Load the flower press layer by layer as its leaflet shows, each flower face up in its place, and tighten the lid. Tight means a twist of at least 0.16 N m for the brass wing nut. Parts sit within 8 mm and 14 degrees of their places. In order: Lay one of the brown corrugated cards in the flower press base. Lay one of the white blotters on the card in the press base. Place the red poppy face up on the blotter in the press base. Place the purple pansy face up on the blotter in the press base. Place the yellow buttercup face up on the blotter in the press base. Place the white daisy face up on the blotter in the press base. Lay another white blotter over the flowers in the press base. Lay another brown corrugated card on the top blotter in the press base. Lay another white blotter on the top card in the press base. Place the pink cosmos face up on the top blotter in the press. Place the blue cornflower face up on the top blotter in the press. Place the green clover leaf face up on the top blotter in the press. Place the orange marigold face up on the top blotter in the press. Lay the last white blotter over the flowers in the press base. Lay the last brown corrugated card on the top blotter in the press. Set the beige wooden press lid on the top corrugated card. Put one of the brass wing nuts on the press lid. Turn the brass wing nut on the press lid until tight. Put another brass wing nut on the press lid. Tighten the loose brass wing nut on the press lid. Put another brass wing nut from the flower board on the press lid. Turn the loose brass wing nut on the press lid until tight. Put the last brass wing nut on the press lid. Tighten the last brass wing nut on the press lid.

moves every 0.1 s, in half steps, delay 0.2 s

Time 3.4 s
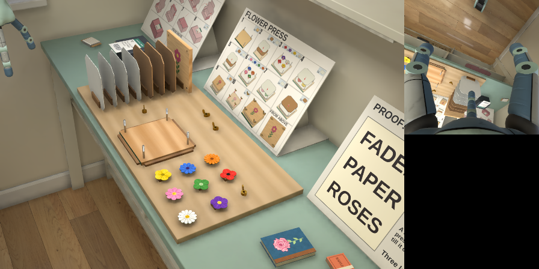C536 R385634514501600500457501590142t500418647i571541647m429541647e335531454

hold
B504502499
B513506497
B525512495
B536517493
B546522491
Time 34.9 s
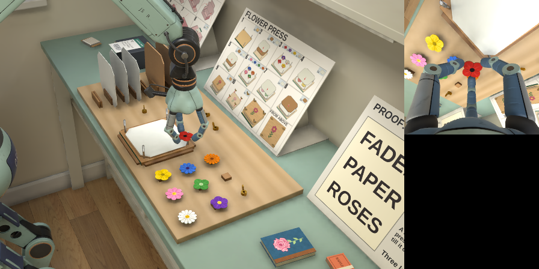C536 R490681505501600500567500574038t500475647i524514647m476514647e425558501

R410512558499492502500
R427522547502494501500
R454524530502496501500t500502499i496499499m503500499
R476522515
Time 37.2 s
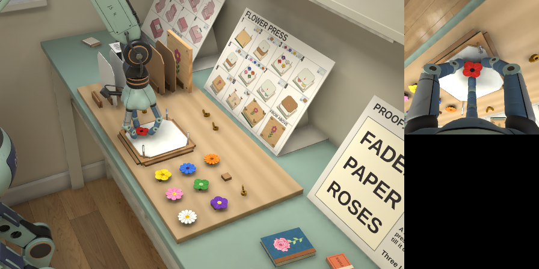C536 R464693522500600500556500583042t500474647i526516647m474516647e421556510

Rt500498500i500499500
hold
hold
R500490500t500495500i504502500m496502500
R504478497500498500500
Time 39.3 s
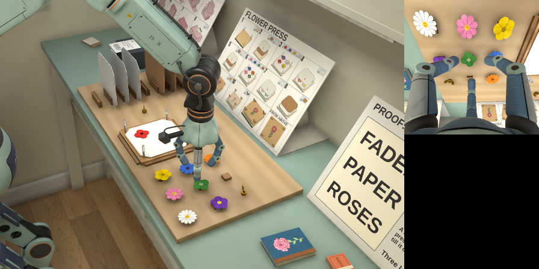C536 R507685469499600501500499600055t500465647i531518647m469518647e439575481

R538512454501484498500
R522508471501492498500
R511502488
hold
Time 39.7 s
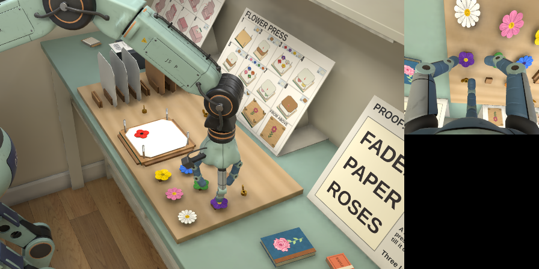C536 R517688457499600501487499599055t500465647i531518647m469518647e444585475

hold
hold
hold
hold
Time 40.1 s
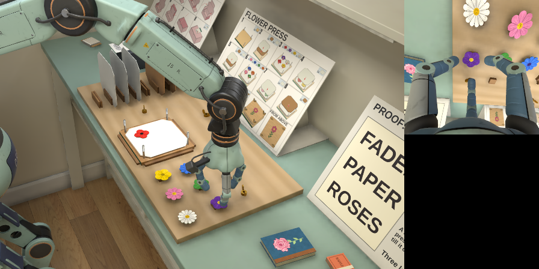C536 R518688457500600500487500599055t500465647i531518647m469518647e444585475

hold
R498512499
R498526499
R499536497498498499500
R499538497
R498528499500500500500
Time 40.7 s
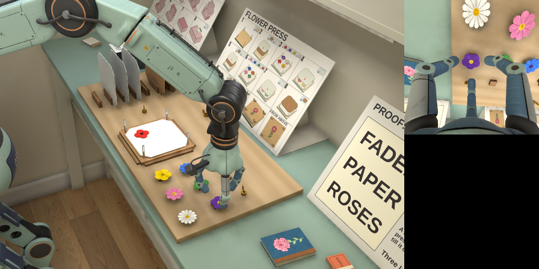C536 R517692456500600500487500599055t500465647i531518647m469518647e445587475

R500516500
hold
hold
Rt500506500i495497500m504497500
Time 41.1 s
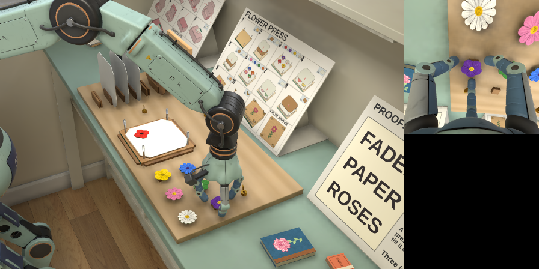C536 R517697456500600500486500599055t500465647i531518647m469518647e446590475

hold
Rt500506500i495497500m504497500
Rt500506500i495497500m504498500
Rt500506500i495497500m504498500
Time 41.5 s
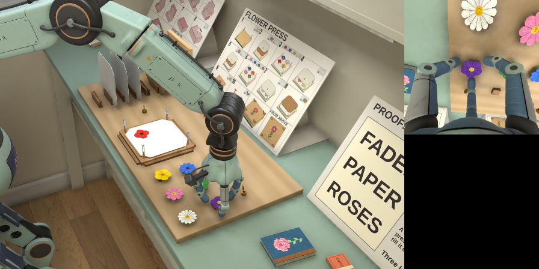C536 R517697456500600500486500599046t500470647i527516647m472516647e446590475

Rt500506500i495497500m504498500
Rt500502499i498499499m501500499
Rt500503499i496498498m503498499
hold
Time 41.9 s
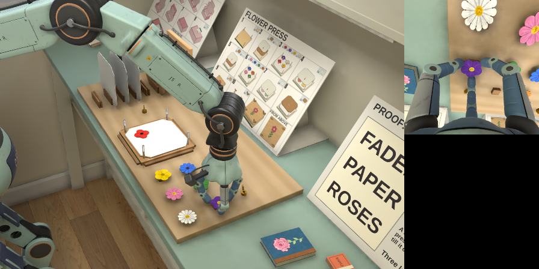C536 R517697456500600500486500599039t500474647i524514648m475515647e446589475

hold
R499492502
R496484507
R485472528
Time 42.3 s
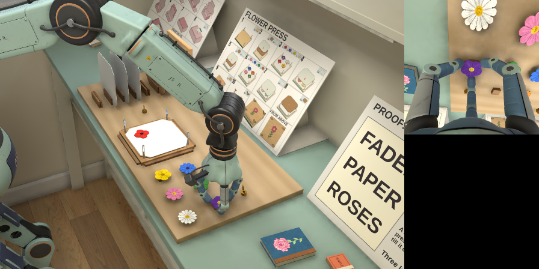C536 R517697456500600500486500599038t500474647i523514647m475514647e445589475

R471464555
R458460579
R450460593
R445462598
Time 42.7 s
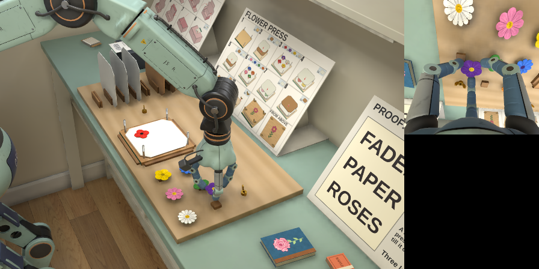C536 R512690467500600500486500599038t500474647i523514647m475514647e441578481

R444466601
R443474603
R443482603
R442490605
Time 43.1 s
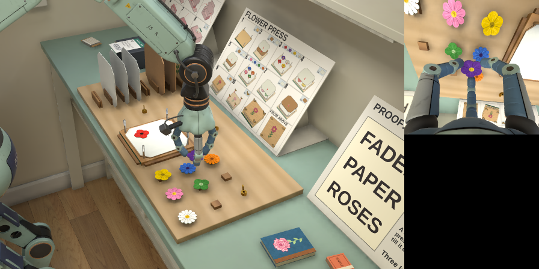C536 R500682489501600500486501599038t500474647i523514647m475514647e432565493

R441498607
R443500608
R445502602
R449512591
